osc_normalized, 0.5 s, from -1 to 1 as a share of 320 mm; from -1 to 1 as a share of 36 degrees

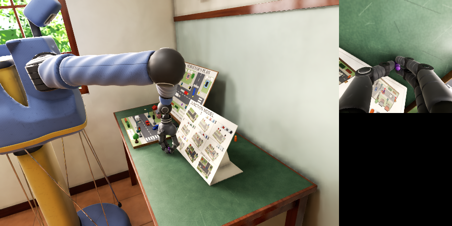R 567 -295 26, 1 1 -100, -52 85 0, 0, tips 0 -13 176, 15 9 178, -15 10 178. Base. Camera 198 -1272 702, 34 85 -39, 91 -41 -10

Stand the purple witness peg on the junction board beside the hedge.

[-0.011, 0.060, 0.138, 0.004, 0.000, 0.083, 1.00, 0.000, 0.000, 0.000, 0.000, 0.000, 0.000, 0.000, 0.000, 0.000, 0.000, 0.000, 0.000]
